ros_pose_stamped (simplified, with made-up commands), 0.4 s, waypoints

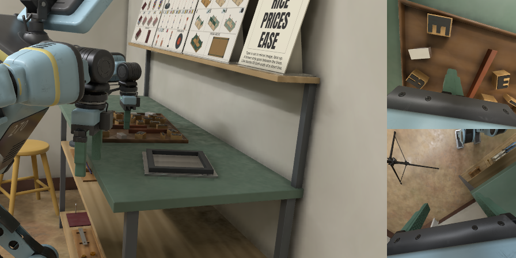R 380 -305 118, 0 0 -100, 0 100 0, 110. L 320 434 36, 0 1 -100, -33 94 1, 0. Base. Camera 626 -1198 410, -3 98 -22, 100 5 8
right_pose: {position: {x: 0.3804, y: -0.3045, z: 0.1176}, orientation: {x: 0.000, y: -1.000, z: 0.000, w: 0.000}}
right_gripper: {position: 0.1100}
left_pose: {position: {x: 0.3198, y: 0.4343, z: 0.0356}, orientation: {x: -0.168, y: 0.986, z: 0.004, w: 0.002}}
left_gripper: {position: 0.0000}
base: {forward: 0.0000, left: 0.0000, turn_left: 0.000}

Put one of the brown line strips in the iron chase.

right_pose: {position: {x: 0.3802, y: -0.3047, z: 0.1177}, orientation: {x: 0.000, y: -1.000, z: 0.000, w: 0.000}}
left_pose: {position: {x: 0.3345, y: 0.4417, z: 0.0647}, orientation: {x: -0.175, y: 0.985, z: 0.004, w: 0.003}}
left_gripper: {position: 0.0250}
base: {forward: -0.0003, left: 0.0002, turn_left: 0.000}
